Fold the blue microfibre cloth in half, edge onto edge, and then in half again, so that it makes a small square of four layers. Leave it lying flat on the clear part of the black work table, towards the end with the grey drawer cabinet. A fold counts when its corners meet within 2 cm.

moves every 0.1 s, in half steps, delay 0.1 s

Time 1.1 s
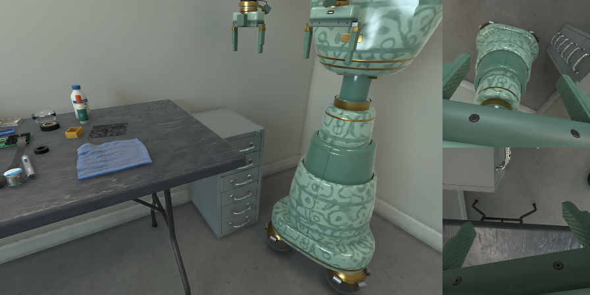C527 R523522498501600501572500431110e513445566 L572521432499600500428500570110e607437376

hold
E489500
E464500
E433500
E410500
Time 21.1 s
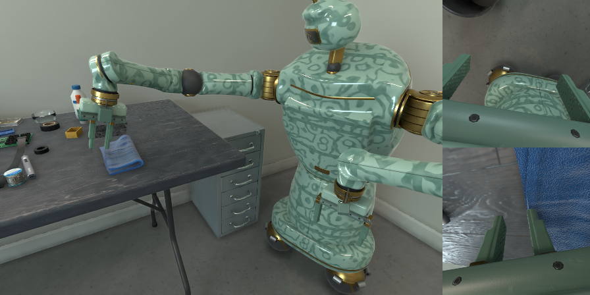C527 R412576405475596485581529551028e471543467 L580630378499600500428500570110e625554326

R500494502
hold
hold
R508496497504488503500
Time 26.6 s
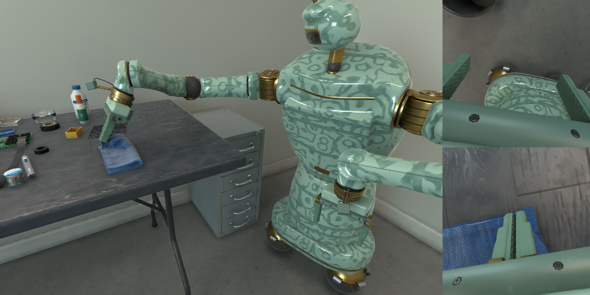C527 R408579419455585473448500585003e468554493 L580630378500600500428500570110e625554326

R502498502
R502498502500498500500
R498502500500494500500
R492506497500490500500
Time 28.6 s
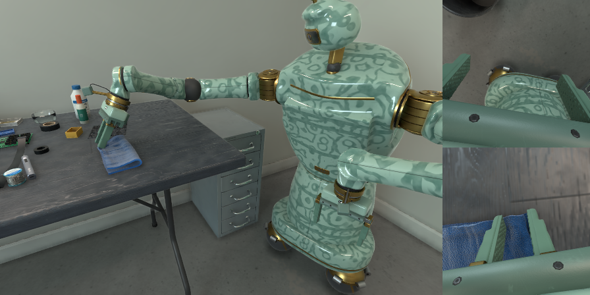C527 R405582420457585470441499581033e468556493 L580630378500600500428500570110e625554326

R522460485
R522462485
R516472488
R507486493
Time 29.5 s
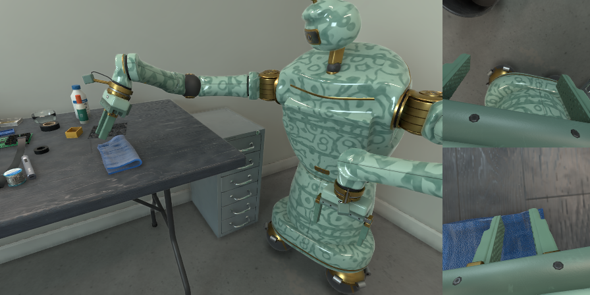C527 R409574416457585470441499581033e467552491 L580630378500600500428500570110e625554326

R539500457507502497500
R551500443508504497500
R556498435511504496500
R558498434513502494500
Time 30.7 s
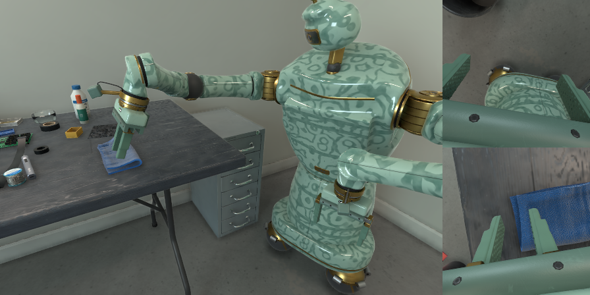C527 R432574389462592486444489582033e471547463 L580630378500600500428500570110e625554326

R500518500493500509500
R497532504492500515500e491522533
R498538502489498517500
R500536502492498511500
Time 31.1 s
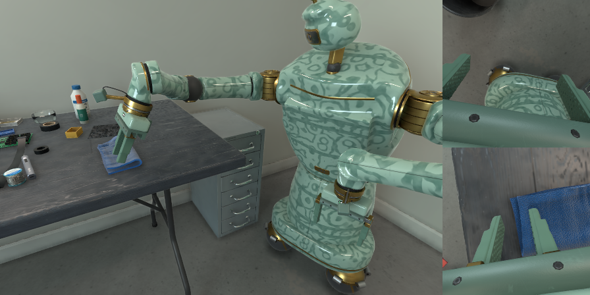C527 R432580389455588482445489583033e470551469 L580630378499600500428500570110e625554326

R500530502
R502518500498500502500
R502510500
hold
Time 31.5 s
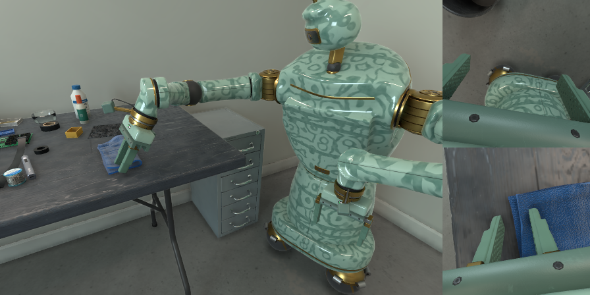C527 R432585389452585478445490583033e469554471 L580630378499600500428500570110e625554326

hold
R497504504500500498489
R497504508500500498475
R495504509
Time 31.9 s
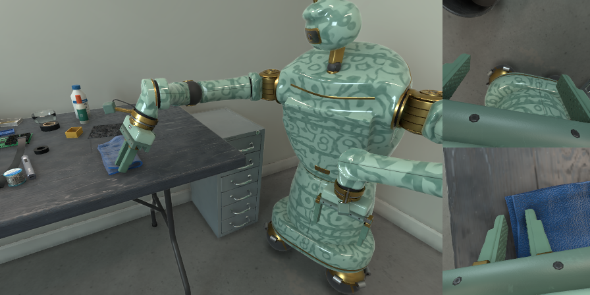C527 R431585390452585478445490583007e469554472 L580630379499600500428500570110e625554326

R495506509
R495506509
R495506509
R495504507502500500500
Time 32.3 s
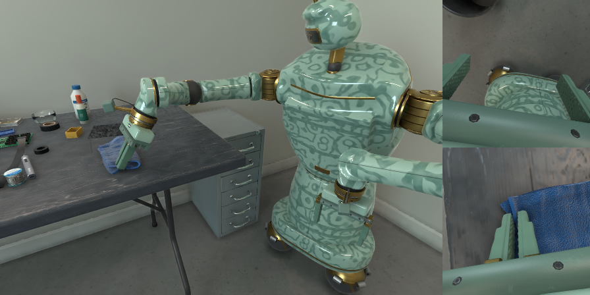C527 R431585391452585478445490583007e469555473 L580630378499600500428500570110e625554326

hold
hold
hold
R498498502498500498500
R497490504495500495500
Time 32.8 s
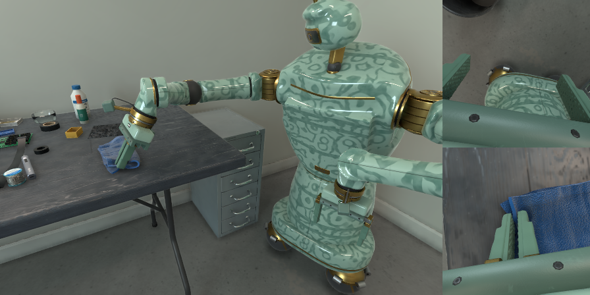C527 R430585392452585478444490583007e469554474 L580630379499600500428500570110e625554326

R495474507489500492500
R494458511484500488495
R491450517476500484500
R487452522474500482500
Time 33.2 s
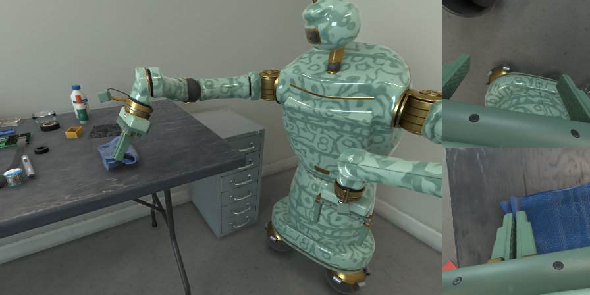C527 R429577394460586468444505583004e468553479 L580630378499600500428500570110e625554326

R482456530475498480500 L500500502
R479460535475498476500
R474466541475498474500
R471474544477498476500
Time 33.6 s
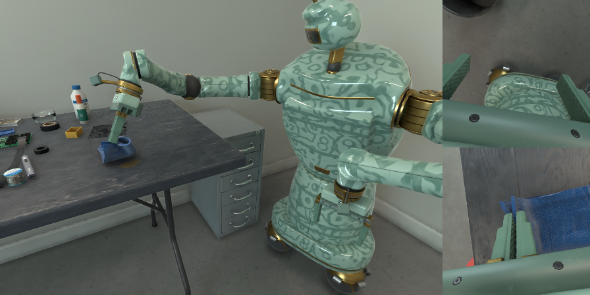C527 R424569401475584452447530579004e468552487 L580630379499600500428500570110e625554326

R469484548477496476500
R469490548479496477500
R476494537484498482500
R484496526490498488500
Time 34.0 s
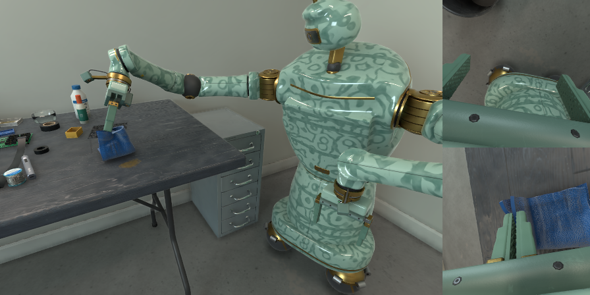C527 R417567411489579439451549572003e468553493 L580630379499600500428500570110e625554326

R492498513495500495500
hold
R502498502498500500500
hold
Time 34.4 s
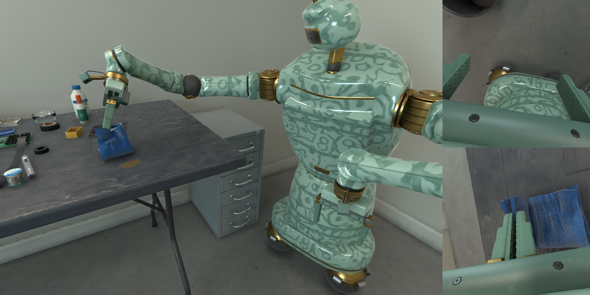C527 R416567412491577437452552571003e468553494 L580630379499600500428500570110e625554326

hold
hold
R497506508497500495500
R491512519489498490500
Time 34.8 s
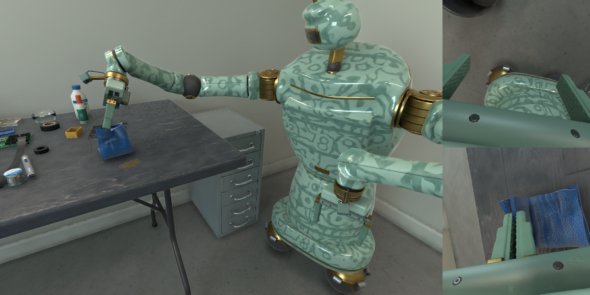C527 R416567413492577437453553570003e468554494 L580630379499600500428500570110e625554326

R484522530484496486500
R481528536480496483500
R483534534482494483500
R484536530486494486500
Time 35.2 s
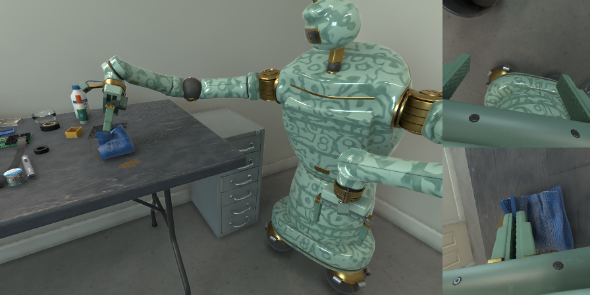C527 R412573420503569427458567561003e468558497 L580630379499600500428500570110e625554326

R487536522489494490500
R489532517
R494524511
R497514508
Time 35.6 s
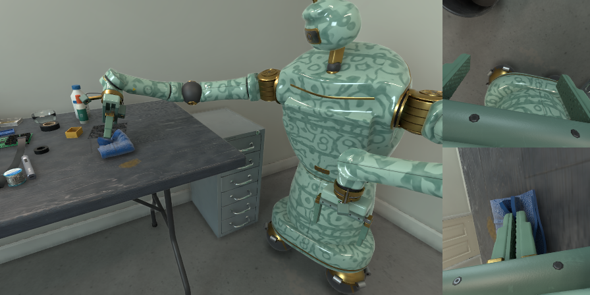C527 R410580423508565424459571557003e469561497 L580630379499600500428500570110e625554326

hold
R500500502
hold
hold
R502498500498500498510
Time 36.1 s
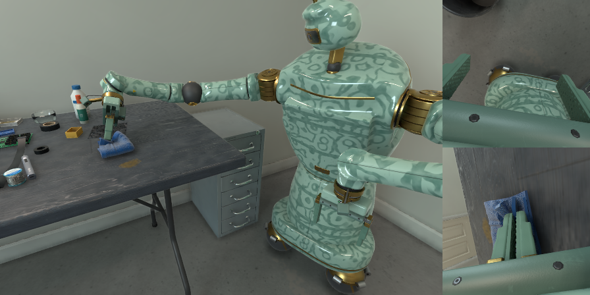C527 R409581424508565425459571557003e469561497 L580630379499600500428500570110e625554326

R502498500498500498504
R500498500500500500500
hold
R502498502500500500510
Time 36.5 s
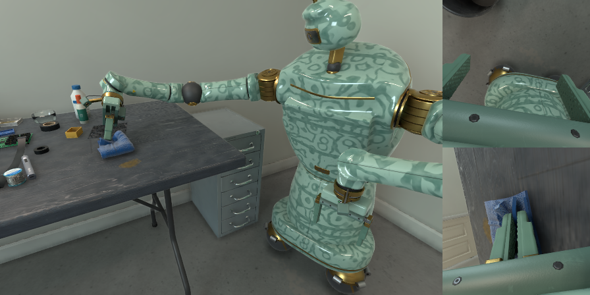C527 R409581424508565424460571557006e469561496 L580630379500600500428500570110e625554326

R499498504
R497496506500500500504
R494494511
R491492519
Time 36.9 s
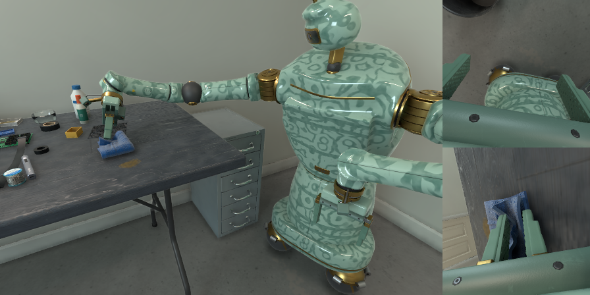C527 R408581425508565424460572557018e469560496 L580630379500600500428500570110e625554326

R489488523502500502500
R489482521503502505507
R496474516508506511500
R505468509514508518506e504486543
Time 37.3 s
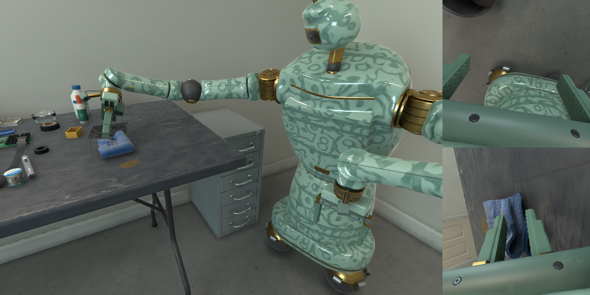C527 R406577429504568426458568560025e468558498 L580630379500600500428500570110e625554326

R516466502519510523500
R525470498523510526505
R531480492522506527500
R536492489522504528505
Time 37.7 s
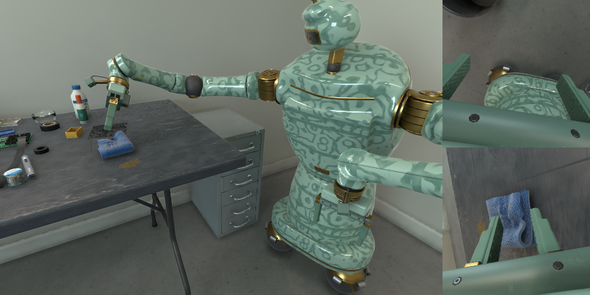C527 R411572429486577438451549572036e470555507 L580630379499600500428500570110e625554326

R540496488523504526500
R540498486525504524503
R536502489523502524500
R528510490519502521500
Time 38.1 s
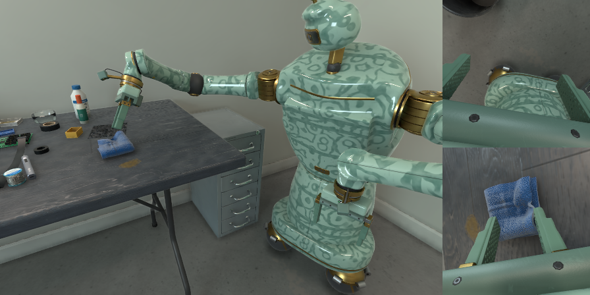C527 R419572426469582453446525580044e470555509 L580630379500600500428500570110e625554326

R517522494518502515500
R509534495517500511500
R504540499515498508500
R502538500511500508500
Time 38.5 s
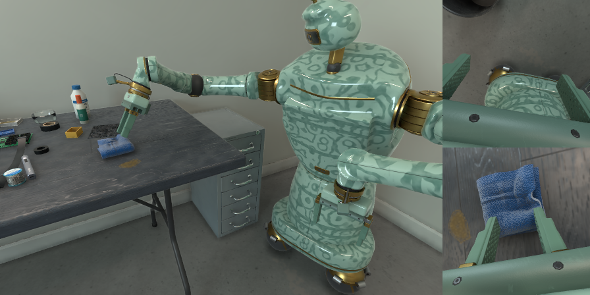C527 R421579425461584464444510583044e470556508 L580630379500600500428500570110e625554326

R502528500509500507500
R502520500507500505500
R500510500
hold
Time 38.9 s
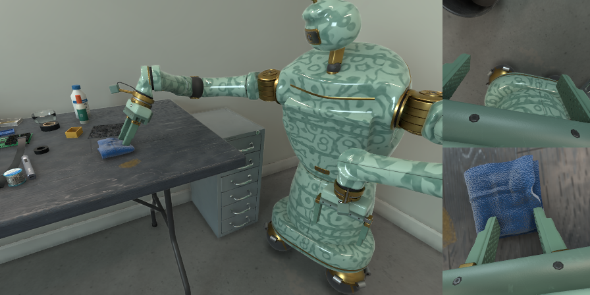C527 R421583425457584468444503583044e470557507 L580630379499600500428500570110e625554326

hold
R502490502
R500474502
R494452501
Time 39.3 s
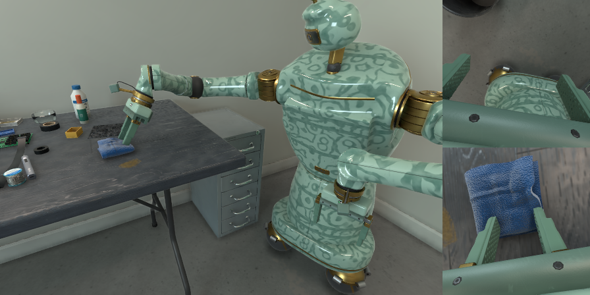C527 R421581425457584468444503583044e470557507 L580630379500600500428500570110e625554326

R484434502500500500516
R461428504
R439432505500500500521
R426436507
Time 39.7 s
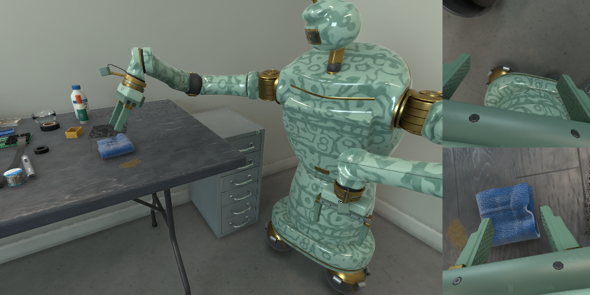C527 R413567425458585468444503583074e468552500 L580630379499600500428500570110e625554326

R424442507498500500506
R438454507
R459468506
R479482503
